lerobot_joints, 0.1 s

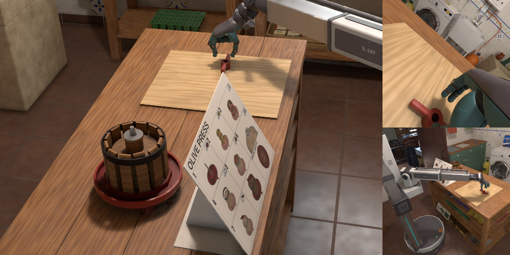R joints 43 84 266 29 -59 -53, 706 -485 72, 0 0 -100, 100 2 0, 47, tips 15 17 122, 24 78 123, 6 79 123, -9 31 78, -18 32 70. Torso joints 712. Base. Camera 286 1400 1137, 23 -78 -58, -97 -25 -5
{"j1.pos": 42.6, "j2.pos": 83.8, "j3.pos": 265.5, "j4.pos": 28.9, "j5.pos": -58.7, "j6.pos": -53.2, "grip.pos": 50, "thumb_x.pos": 15.0, "thumb_y.pos": 16.7, "thumb_z.pos": 122.1, "index_x.pos": 23.5, "index_y.pos": 78.4, "index_z.pos": 123.2, "middle_x.pos": 6.0, "middle_y.pos": 78.8, "middle_z.pos": 123.0, "ring_x.pos": -8.7, "ring_y.pos": 31.3, "ring_z.pos": 78.5, "little_x.pos": -18.4, "little_y.pos": 32.5, "little_z.pos": 70.4, "t1.pos": 712.2, "forward.pos": 0.0, "left.pos": 0.0, "turn_left.pos": 0.0}

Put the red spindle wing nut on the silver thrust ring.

{"j1.pos": 42.6, "j2.pos": 83.3, "j3.pos": 264.6, "j4.pos": 29.0, "j5.pos": -58.0, "j6.pos": -53.1, "grip.pos": 51, "thumb_x.pos": 14.8, "thumb_y.pos": 17.0, "thumb_z.pos": 122.2, "index_x.pos": 23.5, "index_y.pos": 78.6, "index_z.pos": 123.2, "middle_x.pos": 6.0, "middle_y.pos": 79.0, "middle_z.pos": 123.1, "ring_x.pos": -8.7, "ring_y.pos": 31.0, "ring_z.pos": 77.9, "little_x.pos": -17.2, "little_y.pos": 32.2, "little_z.pos": 70.5, "t1.pos": 712.2, "forward.pos": 0.0, "left.pos": 0.0, "turn_left.pos": 0.0}
